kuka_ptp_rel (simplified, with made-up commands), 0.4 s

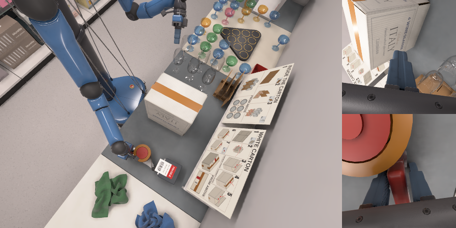R joints 50 19 53 4 -69 137, 384 -561 19, 8 -1 -100, -15 -99 0, 34. L joints 3 14 113 51 -109 16, 511 71 374, 13 -73 -67, 18 68 -71, 0. Torso joints 821. Base. Camera 588 -611 1105, -1 33 -94, 97 24 7

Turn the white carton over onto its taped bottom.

R: PTP_REL {A1 0.00, A2 0.51, A3 -1.08, A4 0.02, A5 0.46, A6 -0.03}
R: GRIP(50.4)
L: PTP_REL {A1 -0.28, A2 0.17, A3 -0.27, A4 -0.21, A5 0.15, A6 0.07}
SET_base({forward 0.0, left 0.1, turn_left -0.01})
